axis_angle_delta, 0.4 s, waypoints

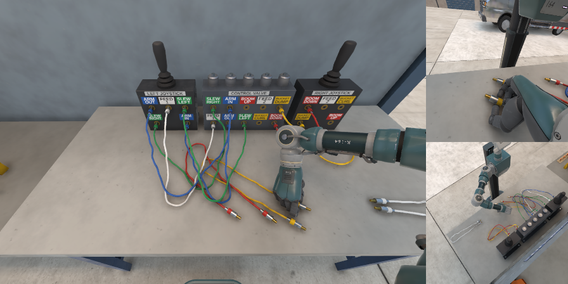R 337 -269 -3, -25 -40 -88, -84 54 -1, 9, tips 18 30 107, 18 64 108, 6 43 73, -10 40 66, -21 39 59. Base. Head 0 47. Camera 132 -4 516, 68 0 -73, 0 -100 0

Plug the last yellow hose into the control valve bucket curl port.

position: 0.0 0.0 0.1; rotation: -0.87 0.48 -0.07 0.1; gripper: 0.5; thumb: 0.0 0.3 0.0; index: 0.0 -0.3 0.0; middle: 0.0 0.0 0.2; ring: 0.0 0.0 0.0; little: 0.0 0.0 0.0
base: 0.0 0.0 0.0
